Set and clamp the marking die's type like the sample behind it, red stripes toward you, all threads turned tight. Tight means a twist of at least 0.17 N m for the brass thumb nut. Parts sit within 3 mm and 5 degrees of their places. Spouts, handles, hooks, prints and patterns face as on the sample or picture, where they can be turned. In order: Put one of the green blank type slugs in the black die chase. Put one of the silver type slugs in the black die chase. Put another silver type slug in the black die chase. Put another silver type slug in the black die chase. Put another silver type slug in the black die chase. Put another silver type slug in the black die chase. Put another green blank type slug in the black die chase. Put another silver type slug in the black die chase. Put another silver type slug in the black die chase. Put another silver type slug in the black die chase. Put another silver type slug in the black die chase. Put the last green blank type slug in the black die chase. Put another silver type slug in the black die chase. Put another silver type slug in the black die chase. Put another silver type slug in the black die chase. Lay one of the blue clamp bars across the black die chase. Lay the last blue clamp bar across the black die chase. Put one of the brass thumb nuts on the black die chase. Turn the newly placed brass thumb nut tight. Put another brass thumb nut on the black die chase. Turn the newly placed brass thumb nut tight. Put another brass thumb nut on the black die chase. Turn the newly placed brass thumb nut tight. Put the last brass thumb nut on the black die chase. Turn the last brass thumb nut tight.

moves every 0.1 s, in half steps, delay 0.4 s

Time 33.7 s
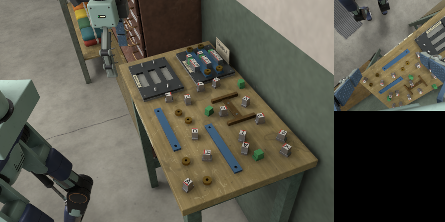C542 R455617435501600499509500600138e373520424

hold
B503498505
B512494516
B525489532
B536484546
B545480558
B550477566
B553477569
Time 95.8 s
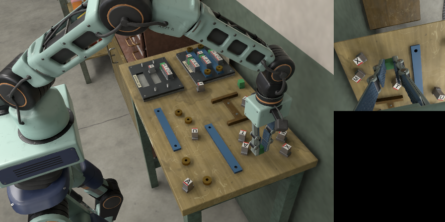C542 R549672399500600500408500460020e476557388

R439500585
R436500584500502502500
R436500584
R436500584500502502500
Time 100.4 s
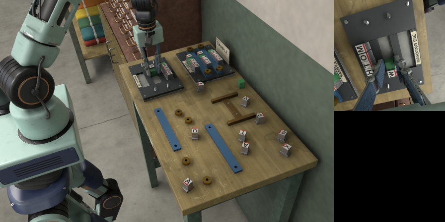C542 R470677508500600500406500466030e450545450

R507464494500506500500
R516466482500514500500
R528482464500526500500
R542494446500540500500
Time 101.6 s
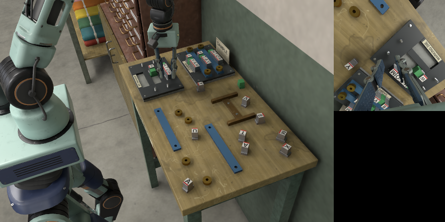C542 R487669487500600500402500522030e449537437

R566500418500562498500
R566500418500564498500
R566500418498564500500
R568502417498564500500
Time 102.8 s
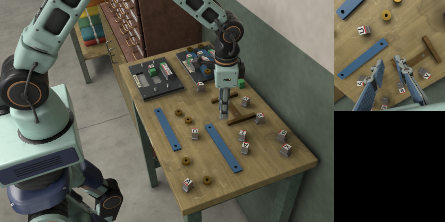C542 R532669430500600501517500599030e466545422

R507504494500504500500
hold
hold
hold
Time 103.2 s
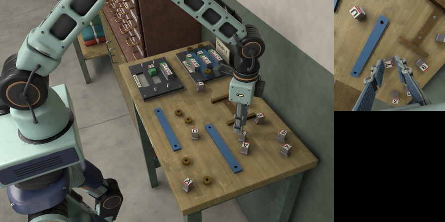C542 R540673420500600500543500590030e471550420

hold
R498506499500498500500
R498514499500496500500
R498520499500496500500
R500520498
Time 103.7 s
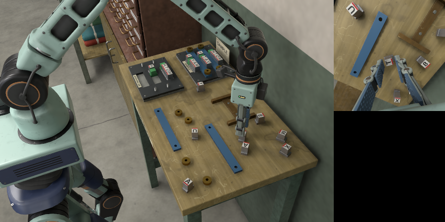C542 R540673419500600500543500590030e471550420

R500516500
R500512500
hold
hold
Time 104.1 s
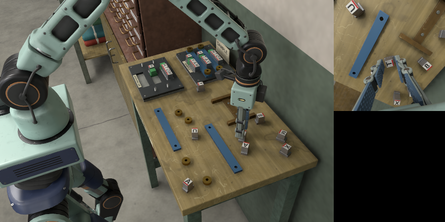C542 R540676419500600500541500591030e472551420

hold
hold
R500500500500500500485
hold
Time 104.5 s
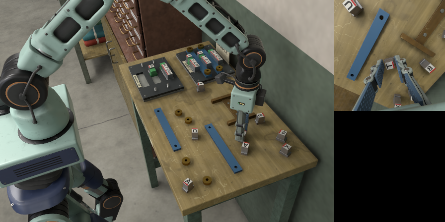C542 R540678419500600500541500591030e473552420

hold
hold
hold
hold
R500498500
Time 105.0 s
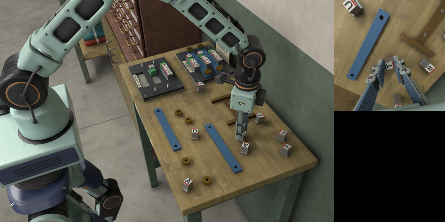C542 R540678419500600500541500591020e473552420

R500488500
R499474502
R495454505500496500500
R492440510500490500500
R480448526500478500500
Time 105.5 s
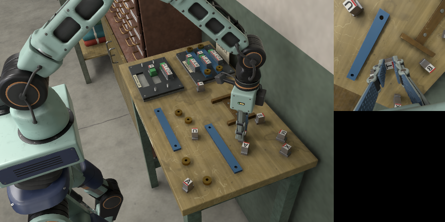C542 R540677419500600500541500591020e472552420

R465468544500466500500
R451486561498452500500
R442496572500442500500
R437500577500438502500
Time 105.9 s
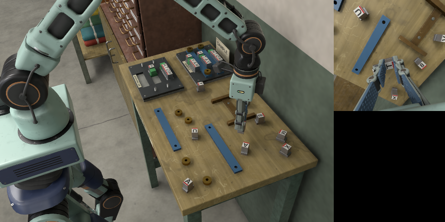C542 R539667421500600500536499593020e468547420

R435500578500438502500
R433500578500438500500
R433500578500436500500
R435498578500436502500
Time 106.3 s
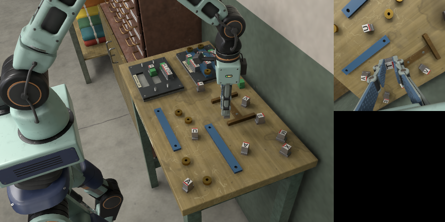C542 R526665437500600500492500600020e459539423

R437498577502438501500
R437500577502438501500
R435500578500436502500
R435500578500438500500
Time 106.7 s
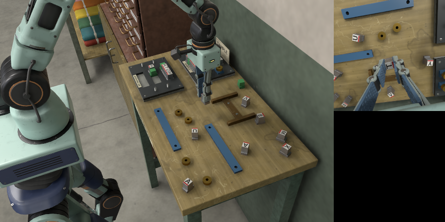C542 R511665455500600499446501584020e453536427

R433500580502436500500
R433500580502436501500
R435500578500438502500
R437500577500438500500
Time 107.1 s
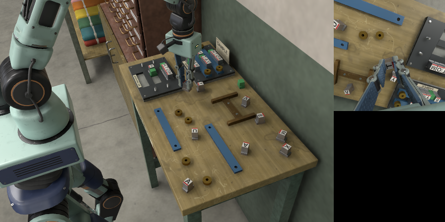C542 R499665470500600500416500555020e450534429

R436500576502438500500
R444506565502446501500
R454514555502456501500
R472526536500472502500
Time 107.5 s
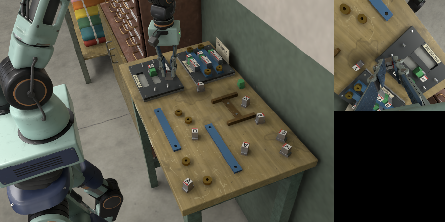C542 R484665487500600500400500509020e447535435

R484534520500484500500
R494530510502494500500
R499520502
hold
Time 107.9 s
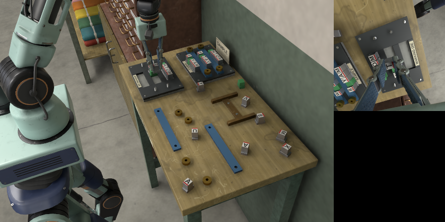C542 R473668501500600500405500470020e448539443

R500502498
R500500498
hold
hold
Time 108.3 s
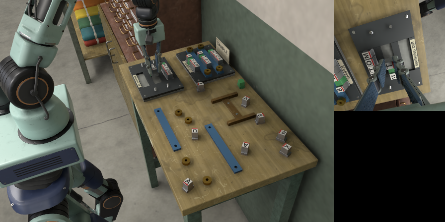C542 R472673503500600500405500467020e449541445

R499502502500498500500
R499506504
R499508504500498500500
R500510502
R500510500
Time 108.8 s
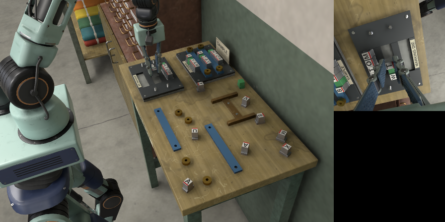C542 R472673503500600500405500468020e449541445

R499508502
R499506502
R500504502
hold
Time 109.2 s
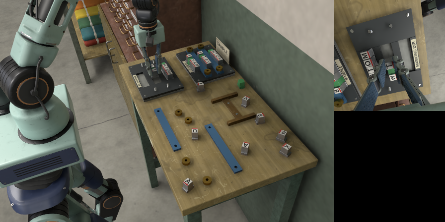C542 R472675503500600500406500466020e450542446

hold
hold
R500500500500500500510
hold
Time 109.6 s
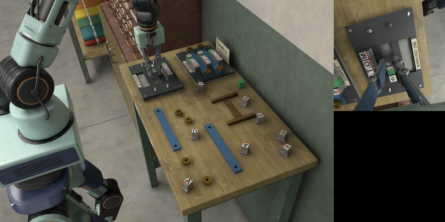C542 R472676504500600500406500466020e450543447

hold
hold
R500496500
R500484500
R501474496
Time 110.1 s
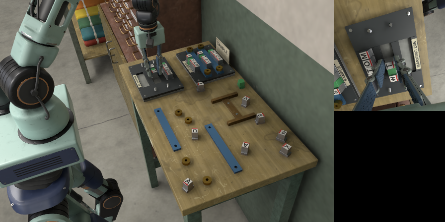C542 R472676504500600500406500466030e450543447

R503468487
R506474468500496500500
R509486446500494500500
R516496424498494500500
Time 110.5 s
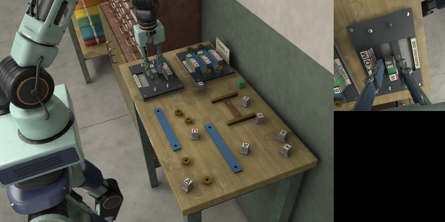C542 R472674504500600500406500466030e450542446

R520500406498492500500
R524500395500490500500
R521498394500490500500
R521500394500490500500
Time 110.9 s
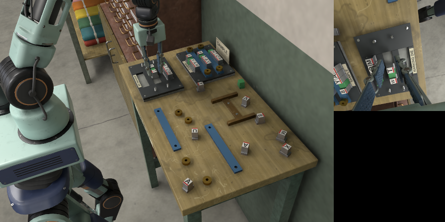C542 R473669495500600500407500464030e448537440

R523500393500490500500
R525500393498490500500
R524500395498490500500
R523500393498490500500
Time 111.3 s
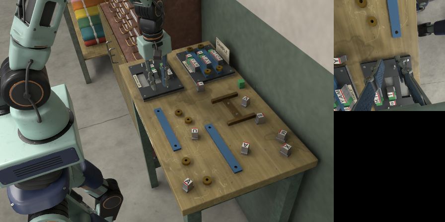C542 R478669472500600501410501457030e447532427

R522500396500490500500
R523500393500490500500
R524500395498492499500
R524500395498492499500
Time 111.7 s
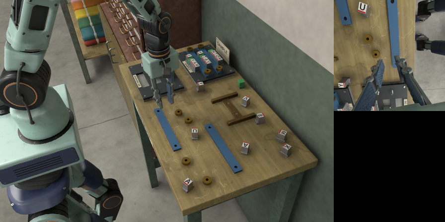C542 R483669448500600501413500450030e446529414

R524498395498490500500
R523498393500490500500
R523500393500490498500
R522502396498490499500
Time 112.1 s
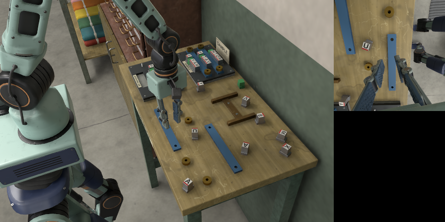C542 R488669425500600501417500444030e444527403

R524502395498490500500
R523506400498490500500
R520514413500492498500
R515516435500494498500
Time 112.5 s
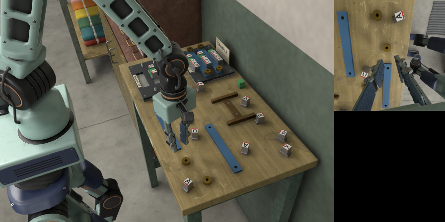C542 R493669398500600501422501437030e443528389

R510516456498496500500
R504510476
R502504491
hold
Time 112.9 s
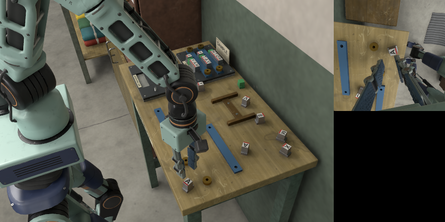C542 R497671380500600501426501433030e444531380

hold
hold
hold
R500506500
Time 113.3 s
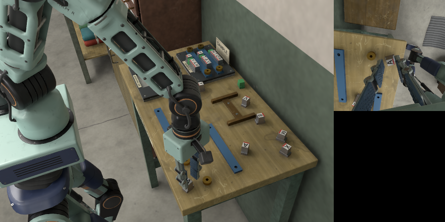C542 R498673376500600500427500432030e445533377

R498514499500498500500
R498520499
R500520500
R500516500
R500510500
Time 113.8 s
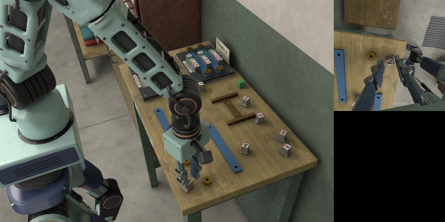C542 R498674376500600500427500432030e446534376

R500506500
hold
hold
hold
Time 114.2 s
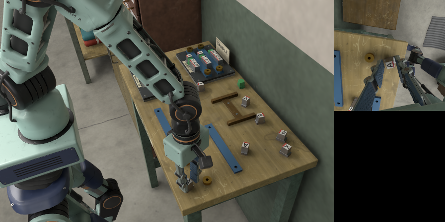C542 R498678376500600500427500431030e448536376

R500500500500500500485
hold
hold
hold
hold
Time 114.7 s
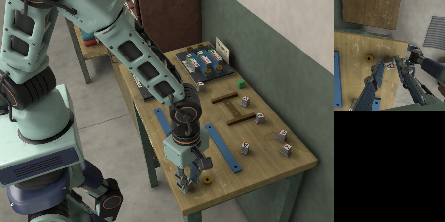C542 R498679376500600500427500431030e449536375

hold
R500492500
R500482500
R499464502
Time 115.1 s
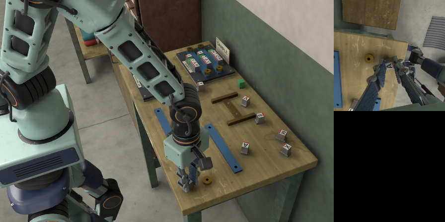C542 R498679376500600500427500431020e449536375

R498444509
R496442524500502500500
R490458544500504500500
R486478567500506500500
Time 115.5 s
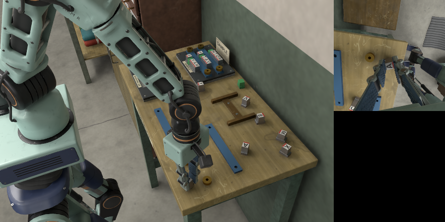C542 R498676376500600500427500431020e447535376

R483492589500510500500
R478498602500510502500
R476500605500510502500
R478500604502512501500
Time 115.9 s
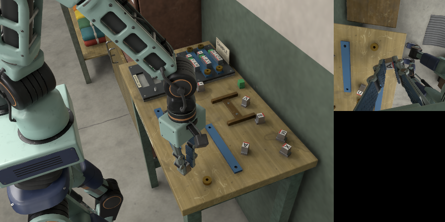C542 R496665385501600500425500433020e439528384

R478500604502512500500
R479500606502510500500
R478500604500510502500
R478500604500510502500
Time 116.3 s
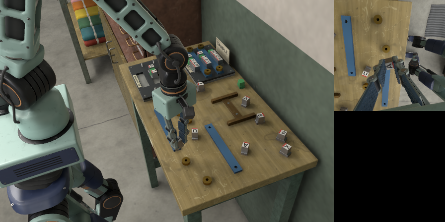C542 R491665408500600499420500440020e439526394

R478502604502510500500
R477502607502510500500
R479500606502510500500
R479500606500512502500
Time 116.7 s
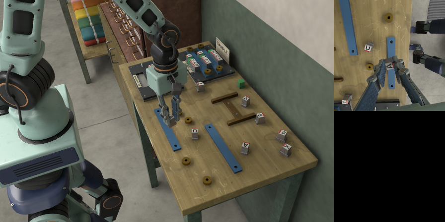C542 R487665431500600499416499446020e440526404

R478500604500512502500
R478500604502510500500
R478500604502510500500
R479500606502510500500
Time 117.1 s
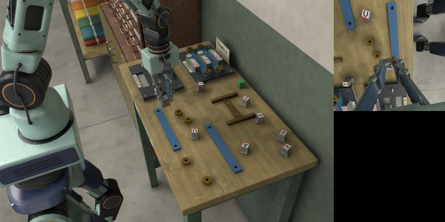C542 R482665455500600499411500454020e443528414

R481500606500510500500
R481504597500510500500
R483510580502508500500
R487520557502506500500
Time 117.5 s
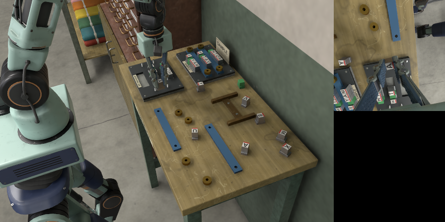C542 R478665475500600500408500460020e446530423

R494530534
R499532519502502500500
R499524504
R500514500
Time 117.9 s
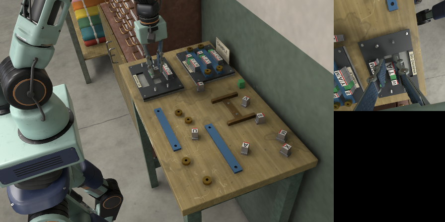C542 R474666495500600499406500466020e448536436

hold
hold
hold
R498502500500498500500
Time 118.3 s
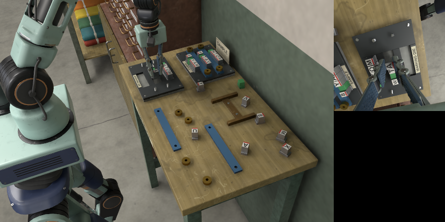C542 R474672498500600500405500468020e450540441

R497506503
R499510502
R500510502
R500510502
R499508502
R499506502
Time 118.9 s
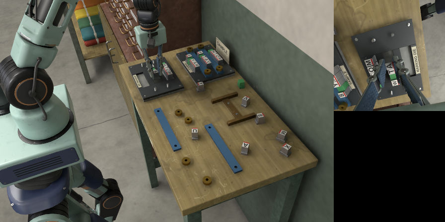C542 R473674498500600500406500467020e451541442

R500504500
R500502500
hold
hold
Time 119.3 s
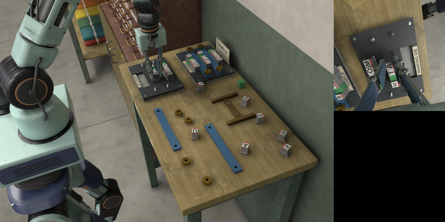C542 R473676499500600500406500467020e452542443

R500502500500500500510
hold
hold
hold
R500494500
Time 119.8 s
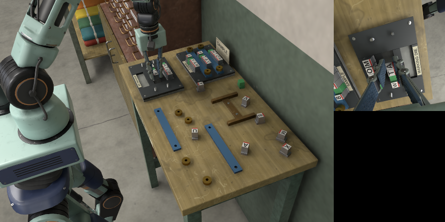C542 R473676499500600500406500467020e452542443

R500484500
R504474499
R509468496500498500500
R522472488500494500500
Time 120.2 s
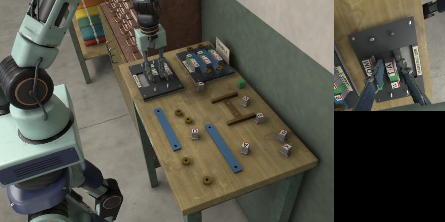C542 R473676499500600500406500467030e452542443

R542486479500492500500
R563496470500490502500
R579500460500488502500
R588500456500486500500
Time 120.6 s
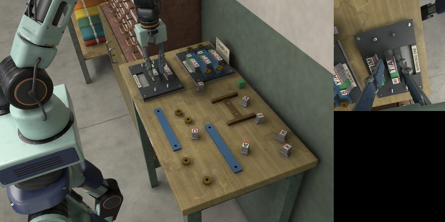C542 R476670498501600500406501465030e451539440

R591502453500484500500
R592502455500484500500
R592500455500484498500
R592500455500484498500
